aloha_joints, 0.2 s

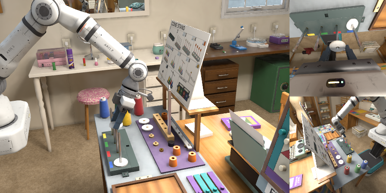R joints 20 42 91 -8 73 -13, 518 -198 162, -44 3 -90, -5 -100 -1, 49. Torso joints 504. Camera 355 -1150 671, 26 88 -39, 95 -30 -3
[0.351, 0.732, 1.586, -0.131, 1.267, -0.230, 0.45, 0.504]

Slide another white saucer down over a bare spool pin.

[0.351, 0.776, 1.595, -0.133, 1.213, -0.223, 0.42, 0.504]
